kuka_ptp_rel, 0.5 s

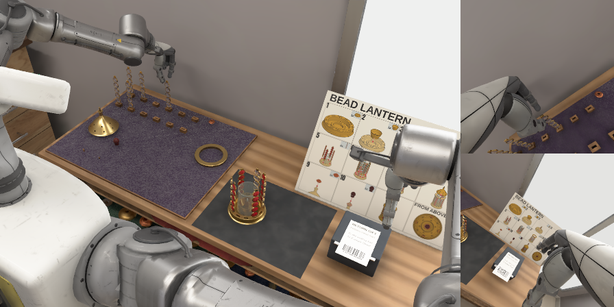R joints 62 121 -61 109 -71 51 -172, 474 -499 322, 0 0 -100, 100 0 0, 104, tips 9 -10 133, 25 112 135, 6 113 135, -11 113 131. L joints 96 56 -113 82 76 -34 60, 821 301 148, -1 -1 -100, -100 2 1, 9, tips 16 -32 134, 17 -69 136, 7 -47 80, -11 -43 71. Torso joints 679. Base. Camera -176 -509 939, 65 37 -67, 50 -86 2

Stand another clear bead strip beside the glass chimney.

L: PTP_REL {A1 -2.78, A2 -0.96, A3 0.24, A4 -1.08, A5 -3.47, A6 1.24, A7 2.45}
L: GRIP(9.4)
